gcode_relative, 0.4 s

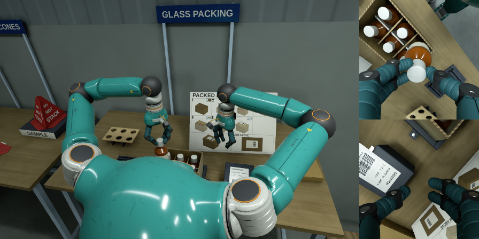R 425 -109 1034, 3 1 -100, 66 75 3, 25, tips 0 -21 146, 12 21 147, -12 20 147. L 300 124 1095, -1 0 -100, -78 63 0, 17, tips 0 16 145, 12 -16 146, -12 -20 146. Base. Camera -331 -223 1681, 76 31 -57, 33 -94 -6

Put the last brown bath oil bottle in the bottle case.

T1 G91 G1 X0.0 Y0.0 Z0.0 A0.0 B0.0 C0.0 S24.5
T2 G91 G1 X-1.5 Y-1.4 Z-9.9 A-0.4 B-0.3 C0.0 S2.9
